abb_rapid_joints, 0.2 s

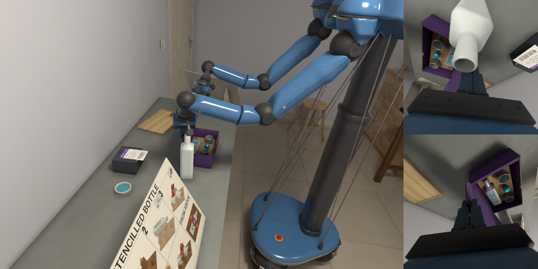R joints -8 33 75 20 -94 -55, 655 -56 190, 17 37 -91, -92 39 -1, 9. L joints 12 36 69 24 -101 -78, 660 250 190, 14 -38 -91, 95 32 1, 5. Torso joints 733. Base. Camera 430 1205 773, 13 -85 -51, -98 -18 5
T_ROB_R: MoveAbsJ [-8.1,32.8,75.1,20.2,-93.8,-55.0], vmax, fine, tool0;
T_ROB_R: g_MoveTo 8.7;
T_ROB_L: MoveAbsJ [12.4,36.2,69.1,24.3,-100.7,-78.3], vmax, fine, tool0;
T_ROB_L: g_MoveTo 5.3;
Set_torso [733.2];
Set_base [0.0,0.0,0.0];

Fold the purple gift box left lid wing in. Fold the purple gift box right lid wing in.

T_ROB_R: MoveAbsJ [-9.6,28.6,81.8,17.5,-91.7,-45.2], vmax, fine, tool0;
T_ROB_R: g_MoveTo 9.2;
T_ROB_L: MoveAbsJ [12.0,31.5,77.1,23.4,-98.9,-68.4], vmax, fine, tool0;
T_ROB_L: g_MoveTo 0.0;
Set_base [0.1,0.0,0.0];
